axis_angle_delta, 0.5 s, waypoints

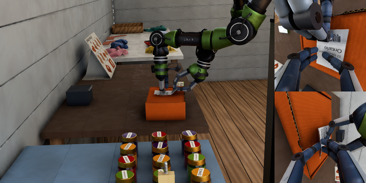R 385 -155 885, 75 -30 -59, 55 -22 81, 0, tips 0 -5 145, 12 8 147, -12 8 146. L 437 -186 881, -24 -44 -87, 39 77 -50, 10, tips 0 13 144, 12 -14 147, -12 -14 147. Base. Camera 975 1344 1326, -25 -93 -27, -96 27 -5

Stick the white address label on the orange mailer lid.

right position: 0.0 0.0 0.0; thumb: 0.0 0.9 -0.4; index: 0.0 -0.9 -0.4; middle: 0.0 -0.9 -0.4
left position: 0.0 0.1 -0.6; rotation: 0.07 0.02 1.00 0.1; gripper: 1.4; thumb: 0.0 0.4 0.2; index: 0.0 0.0 0.0; middle: 0.0 0.0 0.0
